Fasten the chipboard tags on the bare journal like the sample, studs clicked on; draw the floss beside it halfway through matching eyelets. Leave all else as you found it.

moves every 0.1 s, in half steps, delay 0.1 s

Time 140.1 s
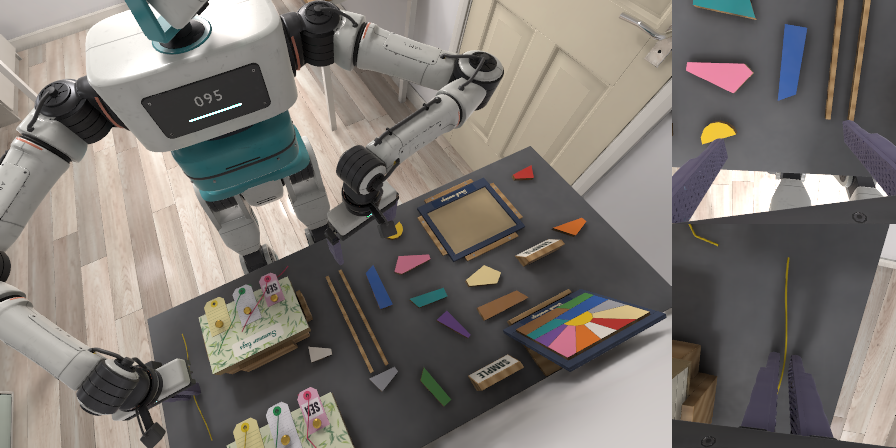C561 R402701258500600500412500453011e341614298 L497677333500600500420500440127e551615386

hold
R500502502
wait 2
R500498502
R500490504
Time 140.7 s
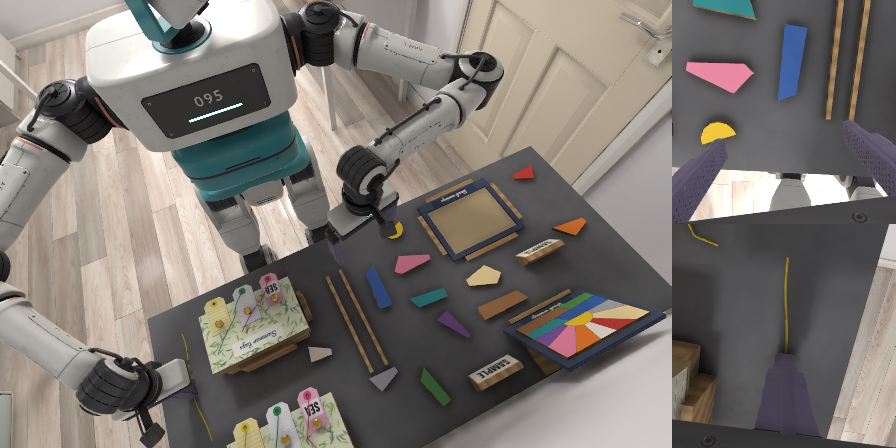C561 R401701258500600500412500453000e341614298 L497677333500600500420500440127e551615386

R497474508
R495458514
R490450525
R486448537
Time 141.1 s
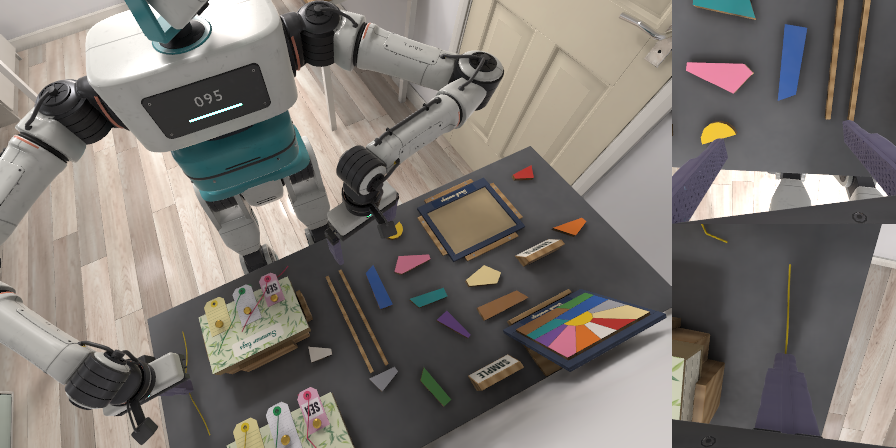C561 R400693262500600500412500453000e336611299 L497677333500600500420500440127e551615386

R481450545
R479454551
R480458553
R481460551
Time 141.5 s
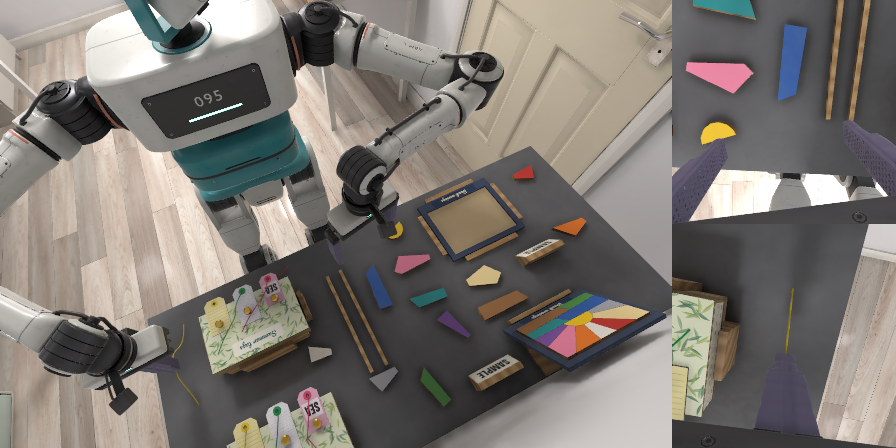C561 R396683271501600499412500453000e329607303 L497677333500600500420500440127e551615386

R483466541e475482514
R488472531
R493478520
R497482512
